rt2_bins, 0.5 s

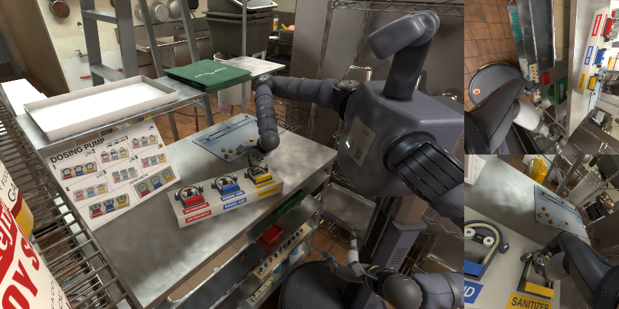R 402 -230 88, 0 2 -100, 26 -97 -1, 4, tips 15 33 124, 16 59 125, 7 45 63, -10 43 56, -22 41 51. L 193 176 102, -13 -99 -5, -51 3 86, 96, tips 15 12 123, 21 -106 124, 4 -106 125, -13 -107 122, -28 -104 102. Base. Camera 531 671 771, -4 -83 -56, -100 6 -1

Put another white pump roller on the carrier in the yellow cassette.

0 128 128 122 128 128 128 255 128 128 128 128 128 128 128 128 128 128 128 128 128 128 128 128 128 128 128 128 128 0 128 128 128 128 128 128 128 128 128 128 128 128 128 128 128 128 128 128
